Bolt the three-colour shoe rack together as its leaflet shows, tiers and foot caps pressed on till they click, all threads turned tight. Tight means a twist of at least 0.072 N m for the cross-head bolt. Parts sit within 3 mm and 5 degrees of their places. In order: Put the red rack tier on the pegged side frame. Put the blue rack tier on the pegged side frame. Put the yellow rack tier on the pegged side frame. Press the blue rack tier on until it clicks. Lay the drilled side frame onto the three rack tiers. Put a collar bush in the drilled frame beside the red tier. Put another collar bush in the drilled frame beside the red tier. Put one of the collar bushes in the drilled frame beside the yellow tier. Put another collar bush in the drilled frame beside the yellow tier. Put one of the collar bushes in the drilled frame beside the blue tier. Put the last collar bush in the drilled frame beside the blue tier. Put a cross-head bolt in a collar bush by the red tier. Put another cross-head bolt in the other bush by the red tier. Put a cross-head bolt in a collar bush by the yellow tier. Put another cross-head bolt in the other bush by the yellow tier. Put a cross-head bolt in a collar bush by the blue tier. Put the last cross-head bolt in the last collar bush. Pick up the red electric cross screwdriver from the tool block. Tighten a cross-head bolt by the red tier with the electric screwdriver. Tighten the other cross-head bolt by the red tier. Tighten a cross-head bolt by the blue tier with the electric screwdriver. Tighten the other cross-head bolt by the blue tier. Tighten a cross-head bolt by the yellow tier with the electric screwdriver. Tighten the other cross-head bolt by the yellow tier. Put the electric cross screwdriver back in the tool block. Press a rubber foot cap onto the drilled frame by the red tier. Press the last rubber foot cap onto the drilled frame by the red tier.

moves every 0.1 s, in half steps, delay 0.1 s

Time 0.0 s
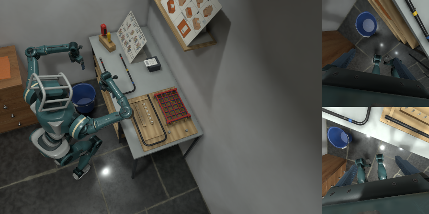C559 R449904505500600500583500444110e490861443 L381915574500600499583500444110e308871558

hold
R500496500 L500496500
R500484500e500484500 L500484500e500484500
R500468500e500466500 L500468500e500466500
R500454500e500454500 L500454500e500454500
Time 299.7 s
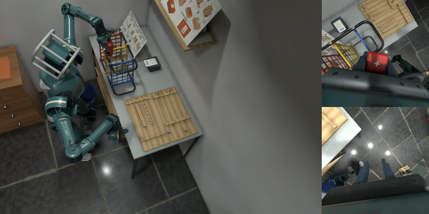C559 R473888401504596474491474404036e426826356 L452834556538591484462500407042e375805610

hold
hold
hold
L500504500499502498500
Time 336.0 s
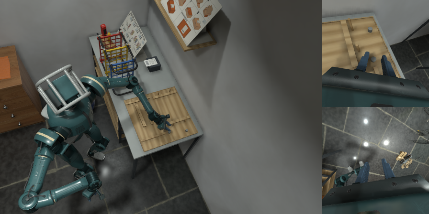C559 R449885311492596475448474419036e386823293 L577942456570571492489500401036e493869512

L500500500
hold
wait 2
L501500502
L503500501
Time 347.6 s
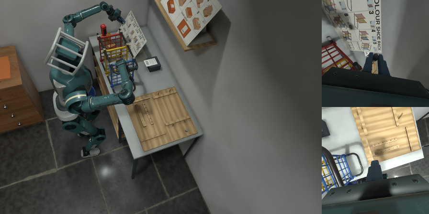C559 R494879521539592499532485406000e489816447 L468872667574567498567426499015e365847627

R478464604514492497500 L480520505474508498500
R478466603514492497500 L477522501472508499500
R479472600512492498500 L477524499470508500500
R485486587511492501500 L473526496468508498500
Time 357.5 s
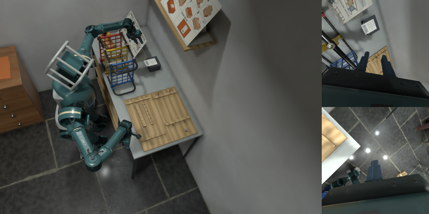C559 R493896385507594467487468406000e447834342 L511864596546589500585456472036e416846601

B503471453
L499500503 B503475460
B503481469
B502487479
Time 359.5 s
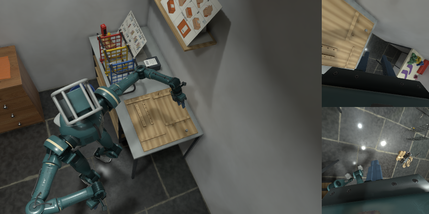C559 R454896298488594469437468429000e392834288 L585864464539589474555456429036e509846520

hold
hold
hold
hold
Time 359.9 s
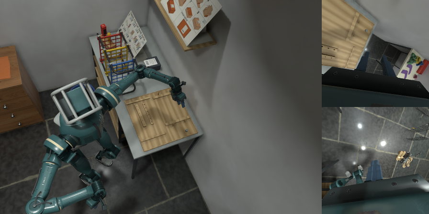C559 R454896299488594469437468429000e392834288 L585864465539589474555455430036e509846521

hold
R500508500e500506500 L500506500e500506500
R500522500e500522500 L500522500e500522500
R500536500e500538500 L500538500e500538500
R500542500e500544500 L500544500e500544500
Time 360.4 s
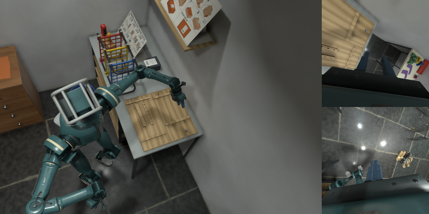C559 R454898299488594468437468429000e392835288 L585866465539589474555455430036e509848521

R500538500e500540500 L500538500e502542499
R500526500e500528500 L500524500e502528499
L500510500
hold
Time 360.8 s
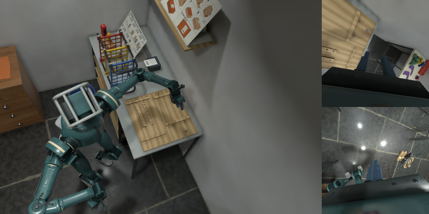C559 R454905299488594469437468429000e392843288 L585874465539589474555455430036e509856520

hold
hold
L510520499508502497500
L520542497516504492500
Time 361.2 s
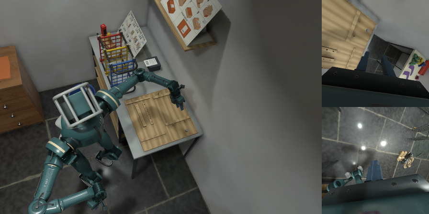C559 R454905299488594468437468429000e392844288 L585874465539589474555455430036e509856521

L532568495523506488500
L538582494527508487500
L542590492529510486500
L544592493529510486500
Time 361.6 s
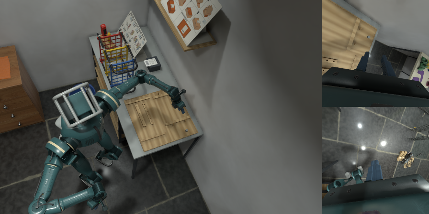C559 R454905299488594469437468429000e392844288 L592889464545588488548465420036e512861517

L545594495527510487500
L542594494526510485500
L540594495526510485500
L540594493526508485500
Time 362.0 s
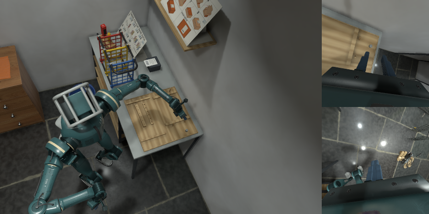C559 R454905299488594469437468429000e392844288 L601909463553584502539477411036e516868512

L540594493526508485500e519538464
L540594493526508485500e517538463
L539590495526508483500
L534586495525508485500
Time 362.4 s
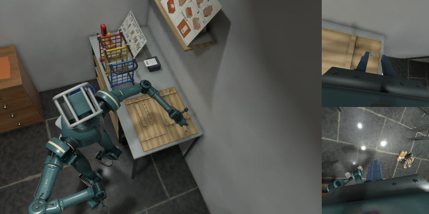C559 R454905299488594469437468429000e392844288 L609929462562577514531492405036e520877504

L526570495518506490500
L518550498509502495500
L511526501503500497500
hold
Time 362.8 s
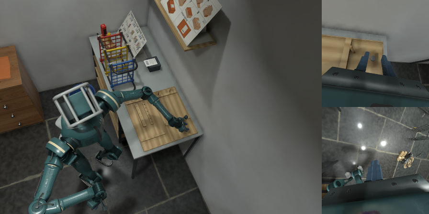C559 R454905299488594469437468429000e392844288 L614941461567571520528500404036e521882498

hold
hold
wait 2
L501498502
L501498504
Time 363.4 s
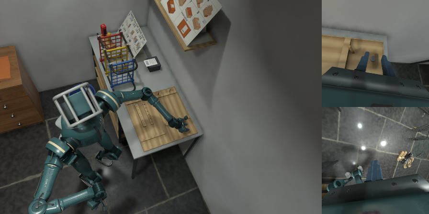C559 R454905299488594469437468429000e392844288 L614943461568571520528500404036e521883497

hold
hold
hold
L500520500
L502540499
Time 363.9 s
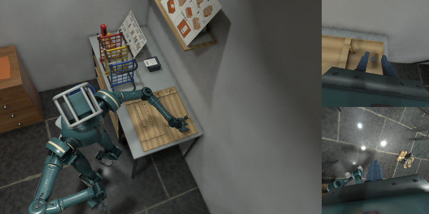C559 R454905299488594469437468429000e392844288 L614942461568571520528500404036e521883497

L506552500
L509550501
L509544501
L507540502498502501500
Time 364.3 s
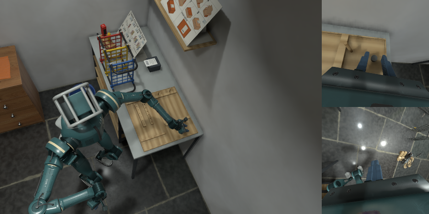C559 R454905299488594469437468429000e392844288 L616952462568571520528500404036e521887494

L507536502
L505530503500500500500
L504516499
L502504499
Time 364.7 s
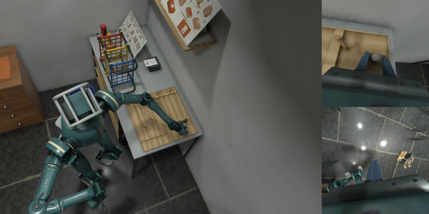C559 R454905299488594468437468429000e392844288 L617959462568571519527500404036e521890490

hold
L500500500500500500477
L500500500
hold
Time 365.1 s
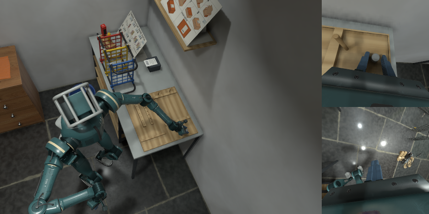C559 R454905299488594469437468429000e392844288 L617960462568571519527500404026e522891489

hold
hold
hold
L500496500
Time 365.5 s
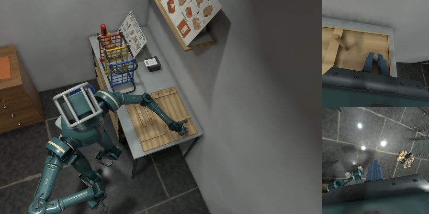C559 R454905299488594469437468429000e392844288 L617960462568571519527500404016e521891489

L500478500500500500496
L500456500e506474519
L500442500
L499436503
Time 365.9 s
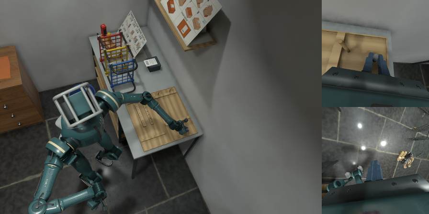C559 R454905299488594469437468429000e392844288 L617954462568571519527500404016e522888491

L498432501
L498424501497498499500
L497412497491496499500
L496402495485494499500
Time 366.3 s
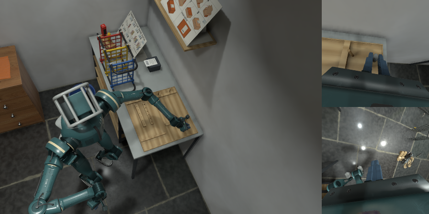C559 R454905299488594469437468429000e392844288 L617939462568571519528498404015e522882497

L496394495482494498500
L496392495482494496500
L495392497483496493500e494460527
L491394499481496494500
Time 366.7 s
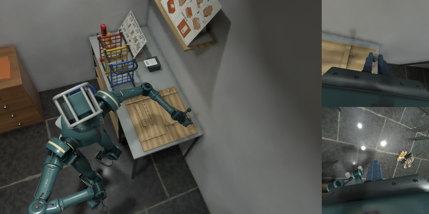C559 R454905299488594469437468429000e392844288 L616913461570571512532484407015e521873504

L489394499481496494500
L487394498479496494500
L483394499478498493500
L478396503478498491500
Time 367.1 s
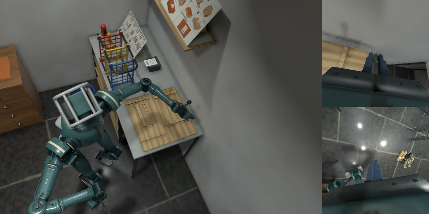C559 R454905298488594469437468429000e392844288 L614894460572569504533471410015e519868508

L473398507477498487500
L468406511473500484500
L470428510476502485500
L477452506484502489500
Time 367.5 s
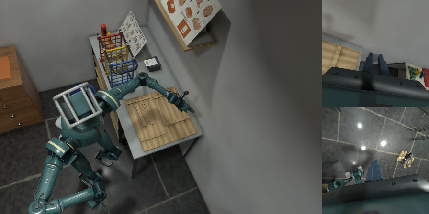C559 R454905299488594469437468429000e392844288 L607871462580560492529450418015e512860518

L490476501492500494500
L497492499
hold
hold
hold
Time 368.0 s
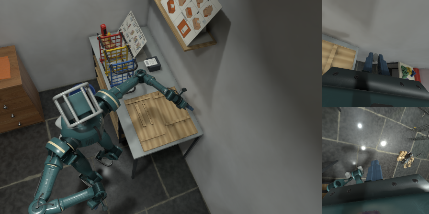C559 R454905299488594469437468429000e392844288 L606868462581558490528446420015e510859519

R500490500e500488500 L500490500e499486503
R500474500e500472500 L501474502e497468503
R500458500e500458500 L501458502e499456503
R500452500e500454500 L500452500e500456500
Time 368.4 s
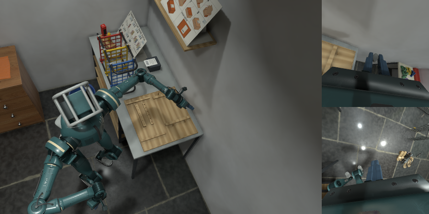C559 R454902299488594469437468429000e392841288 L606864463581557490528446420015e510856520

R500454500e500454500 L499454498e500456500
R500464500e500460500 L500464500e499458503
R500480500e500476500 L500480500e497474503
Le498492501
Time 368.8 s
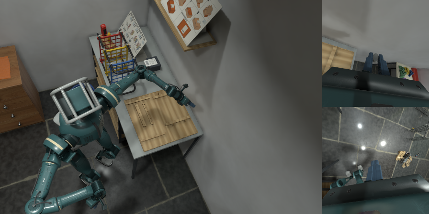C559 R454893299488594469437468429000e392832288 L606856463581558490528446420015e510846520

hold
hold
hold
B499501502
B495504510
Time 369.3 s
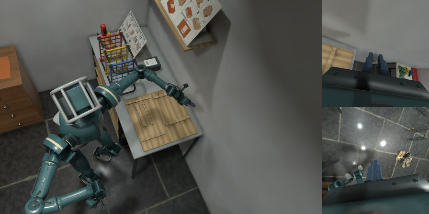C559 R454893299488594469437468429000e392830288 L606856463581558490528446420015e510845520

B488508524
B480513540
B474518554
B469521564
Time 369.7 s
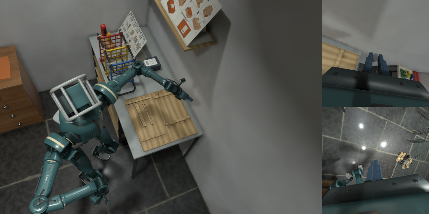C559 R461893308491594468443468424000e403830294 L599856484582558497535447423015e495845537

B465523571
B463524574
B463524573
B466522569
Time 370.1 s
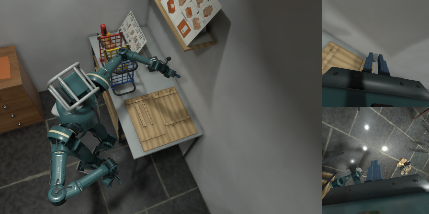C559 R474893332496594466458468415000e417830305 L577856530581558511548446430015e470845560

B470519562
B475516551
B482512537
B490507522
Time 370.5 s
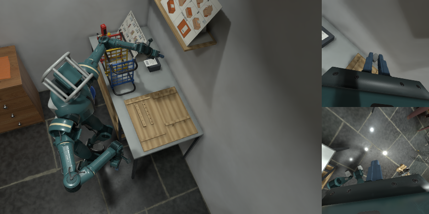C559 R482893358503594466474468409000e431830321 L547856571578557526560446440015e436845581

B497503510
B499505508
B499511517
B496518530
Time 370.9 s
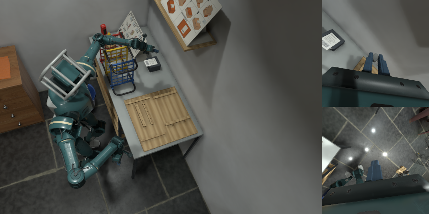C559 R484893365504594467479468407000e436830327 L539855581576558530563447443015e426845587

B495524541
B493529550
B492532556
B491534560
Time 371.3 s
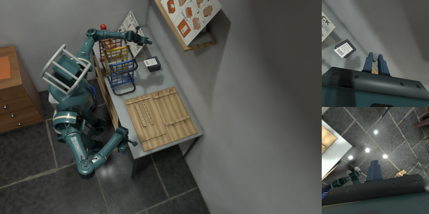C559 R491893384508594467489468406000e447830340 L523855605572557538568446450015e411845597

B491535562
B492535562
B492534560
B493532556
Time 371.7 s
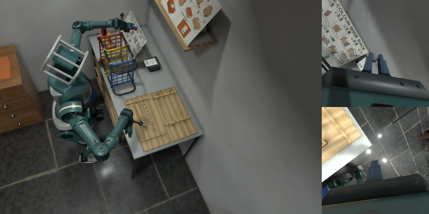C559 R500893421514594469508468406000e466830372 L486856644564558552577446465015e375845616

B494528549
B495523540
B496517530
B497511520
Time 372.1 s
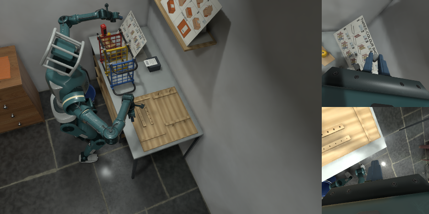C559 R501893445518594471520468407000e473830389 L460856665557558559581446475015e356845622

hold
hold
hold
hold
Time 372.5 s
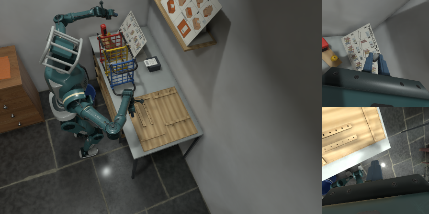C559 R501893451519594472523468408000e474830394 L452856669554558561581446478015e350845623

hold
R494494525502498499500 L489508498490500501500
R486488551504496499500 L476516491481502500500
R478480577506496500500 L464522487471502501500
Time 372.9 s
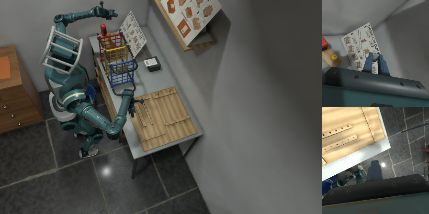C559 R500892455520594473524469408000e477829398 L450856669554560558582446480015e348844622

R470476592508494499500 L456524481465504501500
R467476602510494499500e536472576 L454524477462504500500
R466476605510494499500e533470584 L454524477464504500500
R466474606510494499500e528472590 L454526477465504501500
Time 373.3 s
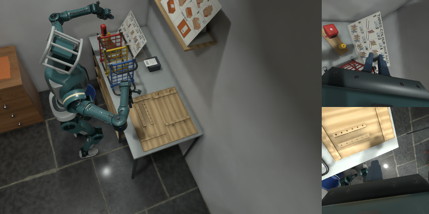C559 R494887474521595479527474407000e484824414 L441861665556573541581442492015e340839620

R469472608511494501500e523476592 L454526477465502501500
R466474606511492501500e517478587 L454528477463502502500
R464476605512492498500e511480587 L457530479462502500500
R461476604512494498500e505482589 L457532479462502500500
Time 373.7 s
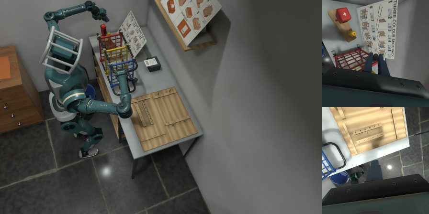C559 R487882496523597487531480407000e488819433 L432867660556581519582443506015e333835616

R461474604511494501500e500484587 L459530478462502500500
R461472602511494501500e493482587 L463526477464504500500
R463470601512494498500 L465522478465504497500
R461470602512494498500 L468522479468504498500
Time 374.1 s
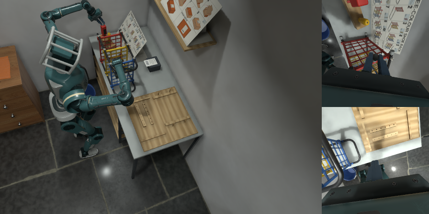C559 R480877516524597494535486407000e488816447 L424872656556583499581445518015e331834615

R461472602512494498500 L470522481470506498500
R463476597513496500500 L471524482468506498500
R466482587511496501500 L470524485466506499500
R473496570509494501500 L470524487463506502500
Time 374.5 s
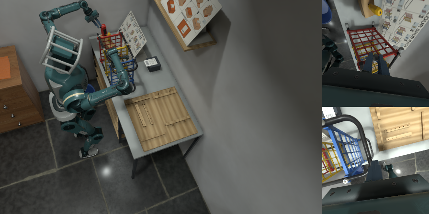C559 R472871537525597503538493408000e483814465 L418877652558579478581448527015e329833614

R481510555508494499500 L473522488463506502500
R489524542506496500500 L478520484465506503500
R494532532504498501500 L483516480469506502500
R496538525 L494510477477506501500
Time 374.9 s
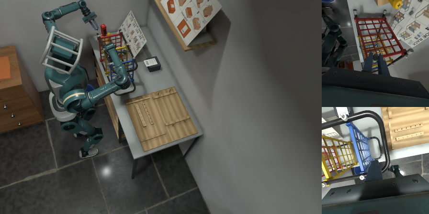C559 R467873550524597509541498409000e480816476 L412882649555570454583459537015e333836616

R497538522 L504506473485504501500
R496524514 L506502481
L502500493
hold
